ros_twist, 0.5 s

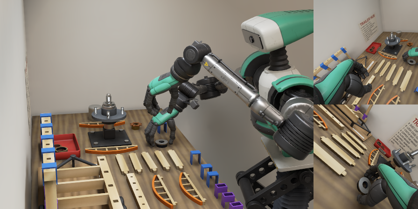R 464 -58 875, 2 0 -100, 94 33 2, 58, tips 15 10 125, 21 83 126, 4 84 126, -12 84 122, -27 83 111. L 469 263 1115, -7 -25 -97, -97 25 0, 22, tips 15 -28 125, 21 -65 126, 4 -65 125, -13 -66 122, -27 -68 109. Base. Camera 497 1538 1541, -1 -95 -31, -100 0 2

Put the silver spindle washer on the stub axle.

right_twist: {linear: {x: 0.001, y: 0.001, z: 0.018}, angular: {x: 0.01, y: 0.00, z: 0.00}}
right_gripper: {position: 0.058}
right_thumb: {thumb_x: 0.000, thumb_y: 0.000, thumb_z: 0.000}
right_index: {index_x: 0.000, index_y: 0.000, index_z: 0.000}
right_middle: {middle_x: 0.000, middle_y: 0.000, middle_z: 0.000}
right_ring: {ring_x: 0.000, ring_y: 0.000, ring_z: 0.000}
right_little: {little_x: 0.000, little_y: 0.000, little_z: 0.000}
left_twist: {linear: {x: 0.000, y: 0.000, z: 0.000}, angular: {x: 0.00, y: 0.00, z: 0.00}}
left_gripper: {position: 0.022}
left_thumb: {thumb_x: 0.000, thumb_y: 0.000, thumb_z: 0.000}
left_index: {index_x: 0.000, index_y: 0.000, index_z: 0.000}
left_middle: {middle_x: 0.000, middle_y: 0.000, middle_z: 0.000}
left_ring: {ring_x: 0.000, ring_y: 0.000, ring_z: 0.000}
left_little: {little_x: 0.000, little_y: 0.000, little_z: 0.000}
cmd_vel: {linear: {x: 0.000, y: 0.000}, angular: {z: 0.000}}
